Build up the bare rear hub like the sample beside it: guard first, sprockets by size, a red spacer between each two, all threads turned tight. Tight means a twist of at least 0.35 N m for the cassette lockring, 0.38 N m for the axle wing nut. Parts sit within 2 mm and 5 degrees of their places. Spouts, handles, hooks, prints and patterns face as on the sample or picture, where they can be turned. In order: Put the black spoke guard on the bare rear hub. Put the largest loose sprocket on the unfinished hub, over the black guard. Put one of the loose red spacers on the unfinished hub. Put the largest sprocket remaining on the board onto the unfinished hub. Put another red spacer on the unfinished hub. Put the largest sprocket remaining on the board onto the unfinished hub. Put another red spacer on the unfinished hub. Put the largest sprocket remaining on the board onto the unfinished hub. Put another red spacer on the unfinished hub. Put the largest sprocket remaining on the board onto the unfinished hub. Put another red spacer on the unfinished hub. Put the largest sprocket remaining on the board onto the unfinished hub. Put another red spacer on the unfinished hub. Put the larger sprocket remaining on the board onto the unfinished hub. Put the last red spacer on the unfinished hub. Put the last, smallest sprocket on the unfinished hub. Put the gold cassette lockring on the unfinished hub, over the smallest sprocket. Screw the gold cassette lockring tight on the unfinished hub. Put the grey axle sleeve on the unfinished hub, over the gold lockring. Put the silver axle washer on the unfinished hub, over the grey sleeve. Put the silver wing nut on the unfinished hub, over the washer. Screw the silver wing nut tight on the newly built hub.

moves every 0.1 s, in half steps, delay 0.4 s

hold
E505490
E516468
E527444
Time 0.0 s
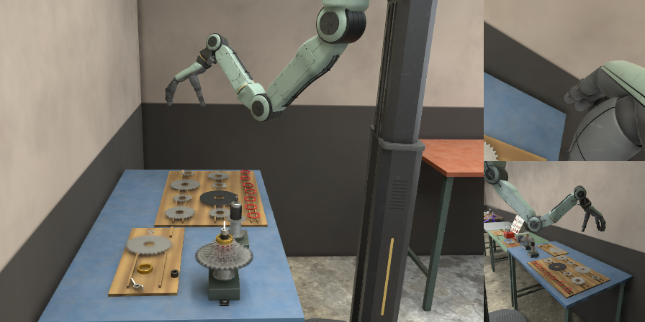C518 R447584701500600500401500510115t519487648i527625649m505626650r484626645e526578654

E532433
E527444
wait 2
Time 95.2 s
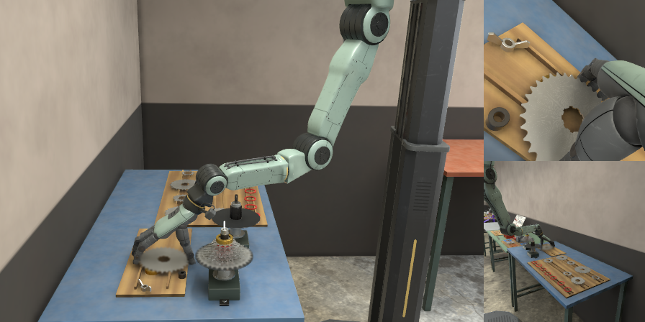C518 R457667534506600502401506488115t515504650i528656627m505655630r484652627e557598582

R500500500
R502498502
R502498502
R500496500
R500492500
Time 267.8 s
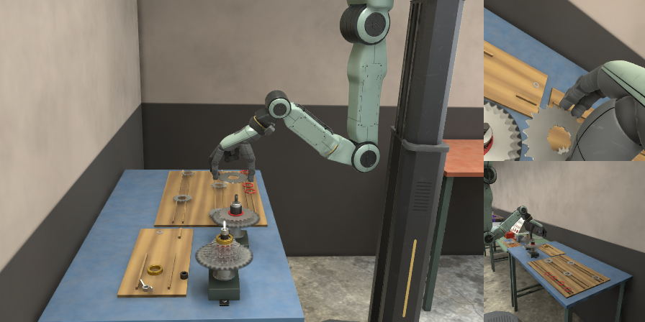C518 R498620582498600502401498515089t520500649i530609650m508609650r487551571e600606604

R503530488
R500530498
R500530500
R500524500t499507501i500497500m501498500
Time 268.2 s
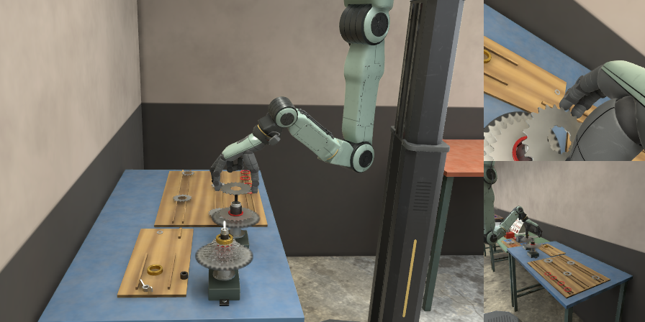C518 R500623564498600502401498516089t520500649i530609650m508609650r487551571e596606604

hold
hold
hold
hold
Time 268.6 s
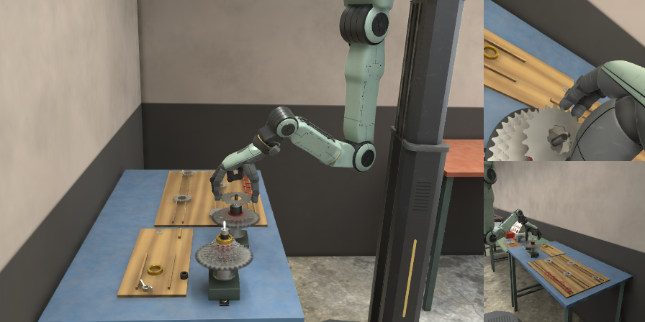C518 R500629563498600502401498516089t520500649i530609650m508609650r487551571e598606605

R500506502498502500500
R500514502496502500500
R500516502
R500516502
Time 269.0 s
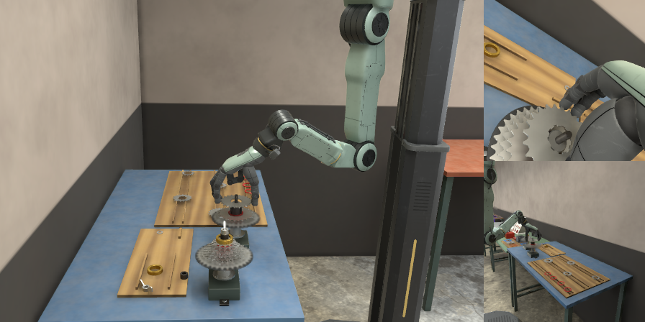C518 R500631563498600501401498516089t519501649i531609650m509609650r487551571e598606605

R500518502
R500518500
R500516500t501507500m499497500
R500516500
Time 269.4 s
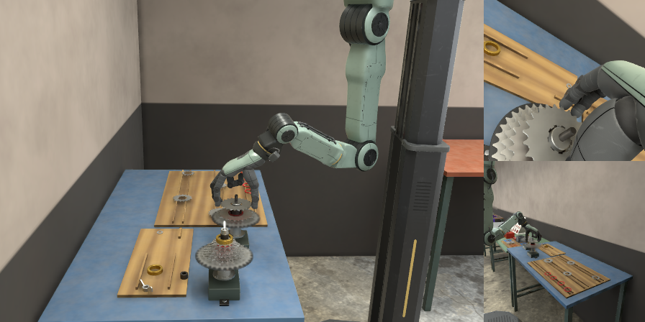C518 R500633563498600500401498517089t519501649i531609650m509609650r487551571e600606606

hold
R500502500
R500500500
hold
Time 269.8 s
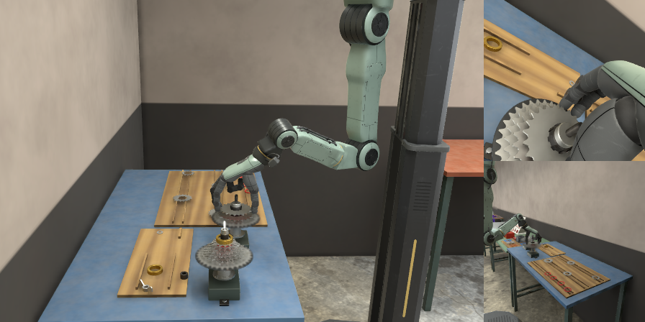C518 R500637563498600500401498517089t520501649i531609650m508609650r487551571e601606607

Rt501505501m500498500
Rt500502500i500499500m500499500
Rt500499500i500501500m500501500
hold
Rt500499500i500501500m500501500
Rt500499500i500501500m500501500
Rt500497500i500503500m500504500
Rt500495500i500506500m500507500r500499503
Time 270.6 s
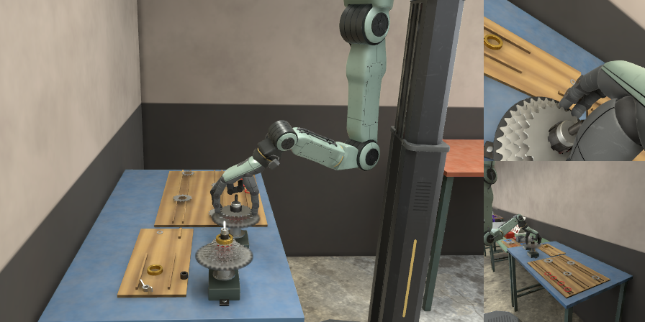C518 R500638563498600500401498517091t520500648i531610650m508609650r487551571e601606607

Rt500497500i500506500r500498505
Rr500499506
R500496500r500499505
R500482500r500499504
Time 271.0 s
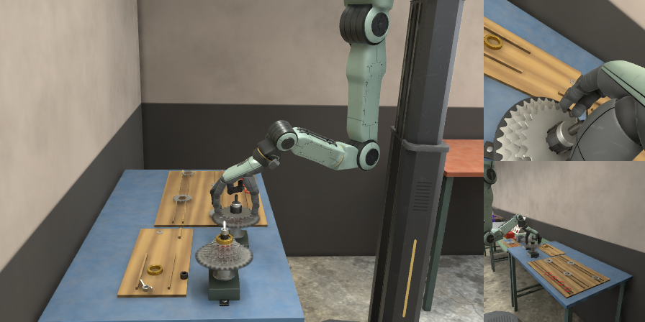C518 R500638563498600500401498517094t520498648i531611650m508611650r487551571e601606607

R500466500
R500448500500500498500
R500436502
R501440512502500498500
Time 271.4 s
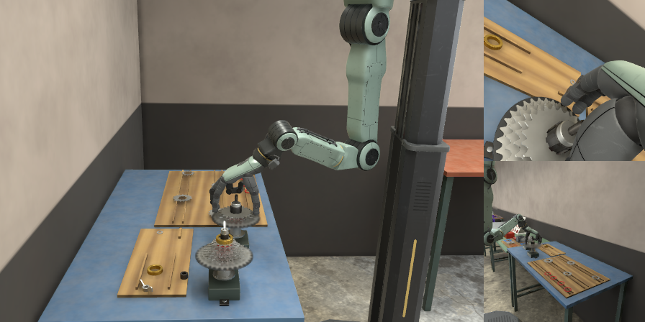C518 R500637563498600500401498517103t520495648i531617650m508617650r487549578e601606607

R502454520
R501474514500500498500
hold
R500498500
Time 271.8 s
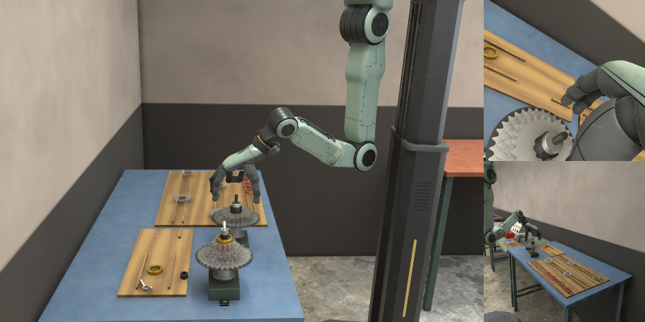C518 R500627564499600499401499517103t520495648i531617650m508617650r487548579e598606605

hold
hold
Rt499499500i498501500m500493499
Rt500497500i495504500m499468491
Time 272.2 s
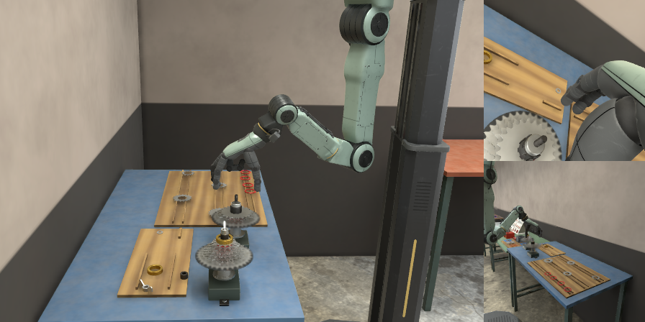C518 R501621566500600499401500517103t520495648i531617650m508617650r487548579e596606604

Rt500494500i492506499m499443466
Rt500494499i492506498m500447447
Rt500495499i494503498
Ri497502499
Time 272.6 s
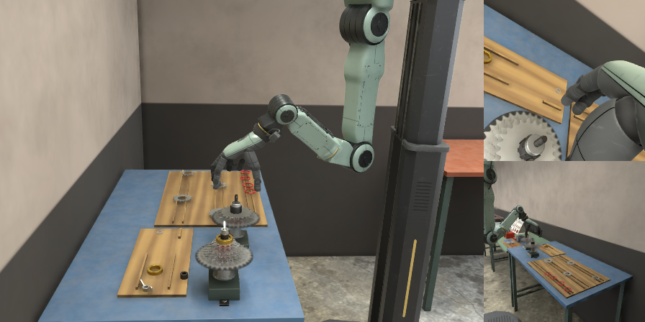C518 R501621566500600500401500517100t519494648i529619650m508605648r487548579e596606603

Rt500499500m500497492
Rm500500494
hold
hold
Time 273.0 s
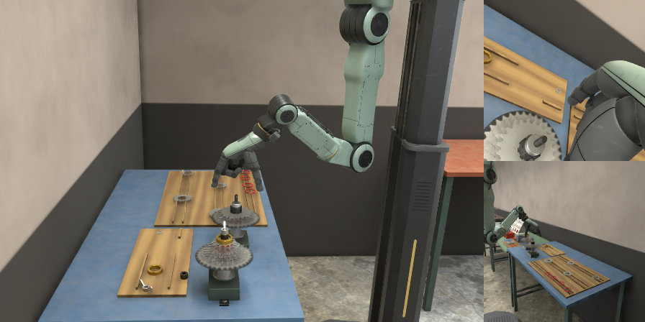C518 R501621566500600500401500517083t519487647i520625648m508553596r487548579e596606603

hold
hold
hold
hold
hold
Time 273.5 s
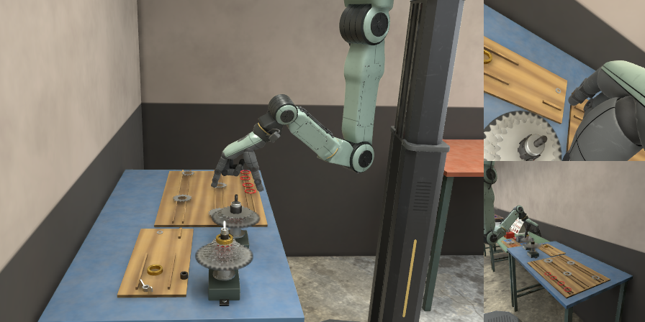C518 R501621566500600500401500517083t519487647i520625648m508553590r487548579e596606603

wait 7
R498496524t500501500i499493502
R495494551498498500500t500504501i499489502
R497498569496496500500t500507501i500487501
R498502579496496500500t500509501i500488500
R500506580t500511500i500490500
R500508576498496500500t500511500i500490498
R502512574496496500500t500511500i500489492
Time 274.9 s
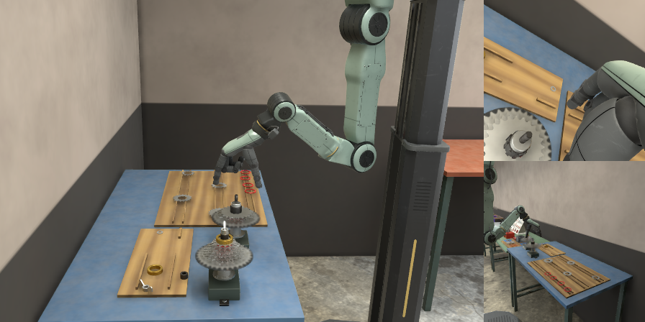C518 R500620574500600499401500515076t520489648i519616650m508553590r487548579e598606604

R504514574496496502500t500510499i501489487
R506516574496496500500t500510494i500496492
R504516574496496500500t501511487i501497492
R504518574498496500500t502511485i501498497
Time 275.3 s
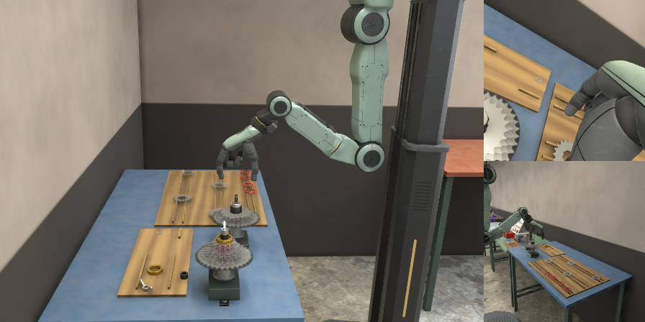C518 R500622593500600495401501512052t520505649i520599647m508553590r487548579e606606603

R508520574498496500500t501514497i502489495m500500498r500501499
R508522574496496500500t499498501i500499497m501500500r500500501
R510524577496496500500t500499496i500501499r500500501
R510526581496496500500t500506495i500496500m500500499r500500499
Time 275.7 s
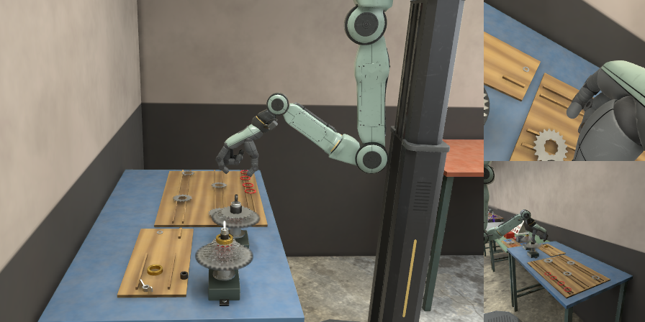C518 R501625608500600491400500509036t521518640i521593636m508553590r487548579e607605599

R513532585494494501500t500498497i500501499m499500500r499500500
R515536591494494499500t500499500i500500499r499500500
R518540593496494498500t501504498i501496498m500500498r500500498
R518546595496494500500t501499497i500502500m500500501r501500501
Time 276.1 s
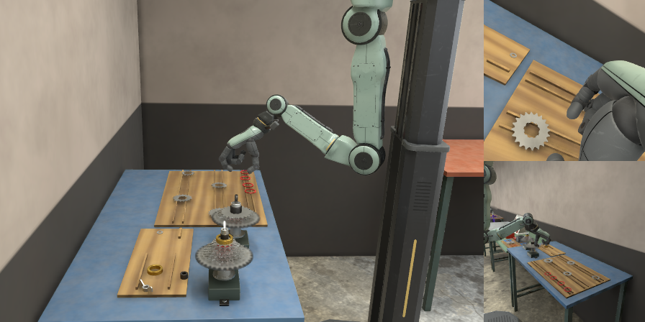C518 R503631627500599487400500504028t521523634i521589633m508553589r487548579e602606596

R520550594496494500500t500498497
R523554590496494498500
R522560582496496498500
R519564570498496498500t500499500
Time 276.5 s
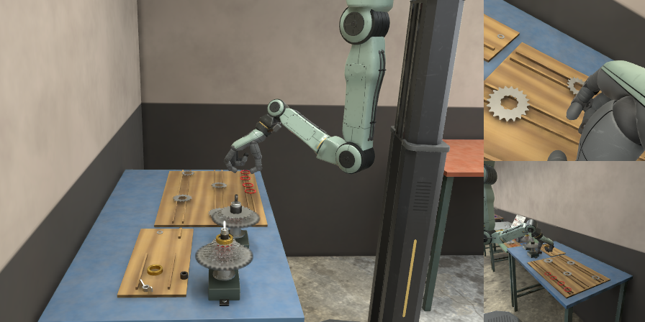C518 R507640647500598482400500499024t522526632i522586632m508553588r487548578e593606601

R516560555500498500500
R511552531
R505536514
R502516504502500498500
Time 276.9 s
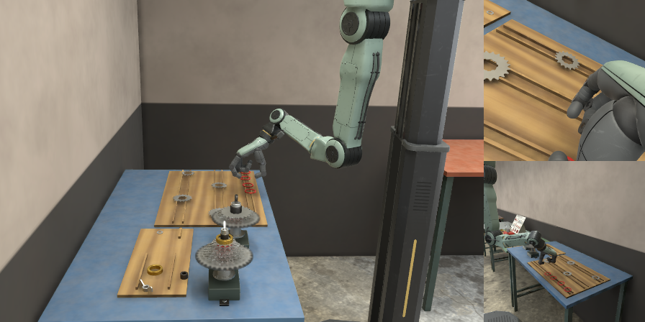C518 R512654666501597477400500495031t521522630i522590632m507553590r487548580e586606612

hold
hold
R500512500
R500524500
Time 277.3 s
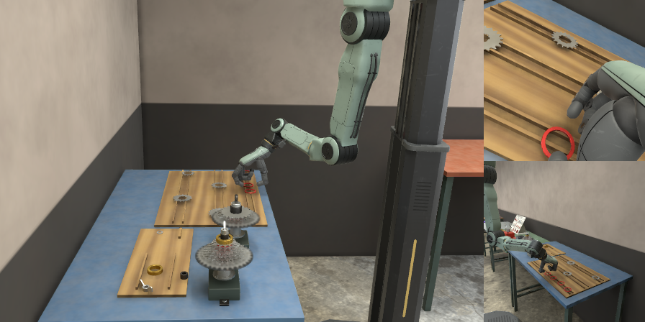C518 R513662670501597477400500495031t521522630i522590632m507553590r487548580e585605615

R498524500
R498520500
hold
R502502498
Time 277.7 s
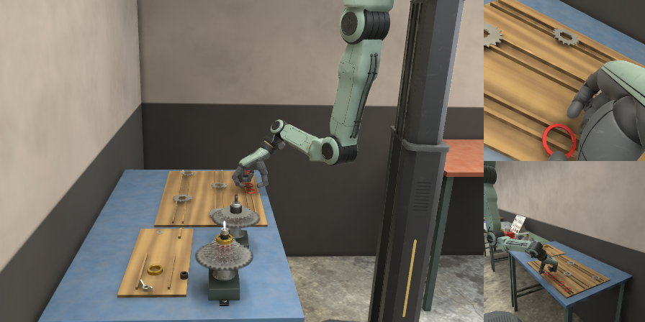C518 R514664670501597477400500495031t521522630i522590632m507553590r487548580e585605615

hold
R500500500
Rt500502498i500499498
Rt501505498i501496498
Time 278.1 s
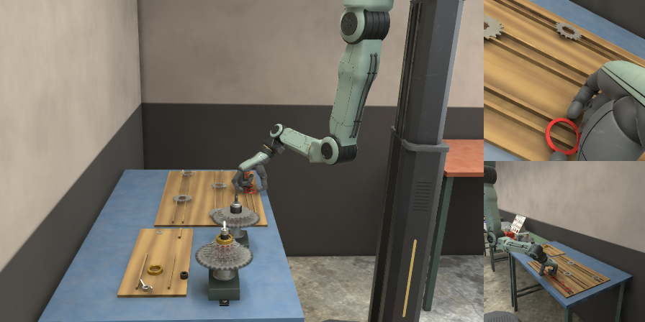C518 R513667670501597477400500495031t521522630i522590632m507553590r487548580e585605615

Rt501508499i501492499
Rt500504500i500500499
Rt500501499i500499499m500500498r500500498
Rt500501499i500498499m501499496r500500496
Rt501502499i501496499
